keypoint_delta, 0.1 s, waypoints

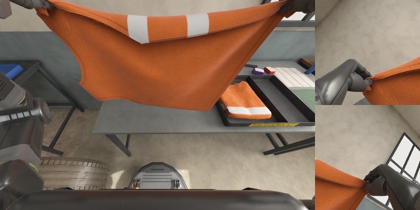R 289 53 314, 1 58 82, 1 -82 58, 0, tips 18 45 124, 23 61 128, 4 57 127, -13 48 122, -27 49 110. L -271 51 349, 0 58 81, 0 81 -58, 0, tips 16 -42 124, 22 -57 128, 3 -55 126, -13 -47 121, -28 -49 110. Base. Head 0 50. Camera 559, 0 80 60, 100 0 0

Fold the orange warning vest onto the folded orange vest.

R500499500501503497501503498t505543472i496467484m501483491r500500500l500500500 L500501499499500500499500500t506456470i496534483m502515492r500499500l500499500 B500501500 E503499
